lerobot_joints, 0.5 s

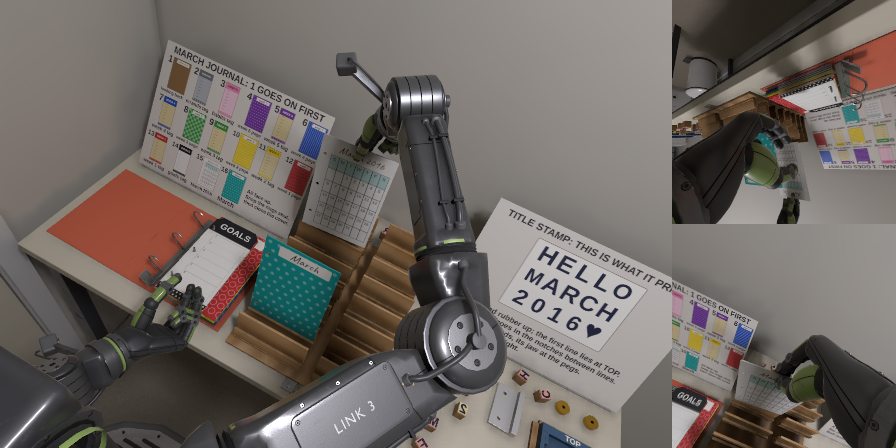R joints 92 36 -74 73 76 -73 43, 637 -177 323, -6 26 -96, 100 -1 -7, 0, tips 15 41 124, 24 51 126, 7 52 124, -10 40 60, -21 40 54. L joints -14 9 -58 122 118 53 79, 347 -14 135, 95 2 32, -30 43 86, 31, tips 15 -24 124, 24 -70 125, 6 -70 125, -10 -40 66, -22 -40 59. Torso joints 461. Base. Camera 62 -296 824, 62 13 -77, 42 -89 19
{"right_j1.pos": 92.4, "right_j2.pos": 36.3, "right_j3.pos": -73.5, "right_j4.pos": 73.4, "right_j5.pos": 76.5, "right_j6.pos": -73.1, "right_j7.pos": 42.8, "right_grip.pos": 0, "right_thumb_x.pos": 14.7, "right_thumb_y.pos": 40.6, "right_thumb_z.pos": 123.8, "right_index_x.pos": 24.1, "right_index_y.pos": 50.5, "right_index_z.pos": 125.7, "right_middle_x.pos": 7.5, "right_middle_y.pos": 51.8, "right_middle_z.pos": 124.4, "right_ring_x.pos": -9.5, "right_ring_y.pos": 39.8, "right_ring_z.pos": 60.0, "right_little_x.pos": -21.1, "right_little_y.pos": 39.6, "right_little_z.pos": 54.4, "left_j1.pos": -14.2, "left_j2.pos": 9.1, "left_j3.pos": -58.5, "left_j4.pos": 122.4, "left_j5.pos": 117.5, "left_j6.pos": 52.6, "left_j7.pos": 79.1, "left_grip.pos": 32, "left_thumb_x.pos": 14.8, "left_thumb_y.pos": -23.9, "left_thumb_z.pos": 124.4, "left_index_x.pos": 23.9, "left_index_y.pos": -70.1, "left_index_z.pos": 125.2, "left_middle_x.pos": 6.0, "left_middle_y.pos": -69.8, "left_middle_z.pos": 124.9, "left_ring_x.pos": -9.7, "left_ring_y.pos": -39.9, "left_ring_z.pos": 65.8, "left_little_x.pos": -21.7, "left_little_y.pos": -39.7, "left_little_z.pos": 58.7, "t1.pos": 460.5, "forward.pos": 0.0, "left.pos": 0.0, "turn_left.pos": 0.0}

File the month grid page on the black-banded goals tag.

{"right_j1.pos": 101.5, "right_j2.pos": 34.5, "right_j3.pos": -69.2, "right_j4.pos": 74.5, "right_j5.pos": 78.3, "right_j6.pos": -81.9, "right_j7.pos": 45.8, "right_grip.pos": 0, "right_thumb_x.pos": 20.2, "right_thumb_y.pos": 75.4, "right_thumb_z.pos": 104.2, "right_index_x.pos": 18.4, "right_index_y.pos": 31.8, "right_index_z.pos": 116.7, "right_middle_x.pos": 4.7, "right_middle_y.pos": 36.9, "right_middle_z.pos": 115.6, "right_ring_x.pos": -9.5, "right_ring_y.pos": 40.8, "right_ring_z.pos": 57.5, "right_little_x.pos": -21.3, "right_little_y.pos": 41.1, "right_little_z.pos": 51.7, "left_j1.pos": -11.1, "left_j2.pos": 7.6, "left_j3.pos": -61.3, "left_j4.pos": 113.4, "left_j5.pos": 93.8, "left_j6.pos": 53.2, "left_j7.pos": 85.4, "left_grip.pos": 32, "left_thumb_x.pos": 14.8, "left_thumb_y.pos": -24.0, "left_thumb_z.pos": 124.4, "left_index_x.pos": 24.1, "left_index_y.pos": -70.6, "left_index_z.pos": 125.3, "left_middle_x.pos": 5.5, "left_middle_y.pos": -69.8, "left_middle_z.pos": 124.9, "left_ring_x.pos": -9.7, "left_ring_y.pos": -39.9, "left_ring_z.pos": 66.0, "left_little_x.pos": -21.2, "left_little_y.pos": -39.3, "left_little_z.pos": 59.5, "t1.pos": 460.9, "forward.pos": 0.1, "left.pos": 0.0, "turn_left.pos": 0.0}
